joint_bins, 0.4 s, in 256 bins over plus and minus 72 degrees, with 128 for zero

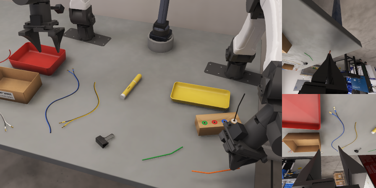R joints 11 -8 110 56 86 -11, 340 -244 131, 35 13 -93, -38 92 -1, 54. L joints -18 27 89 54 59 -73, 471 378 43, 30 -45 -84, 84 54 1, 2. Camera 952 354 673, -67 -31 -68, -41 91 -1

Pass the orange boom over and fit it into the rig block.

143 141 115 133 114 151 137 130 92 152 128 125 148 0
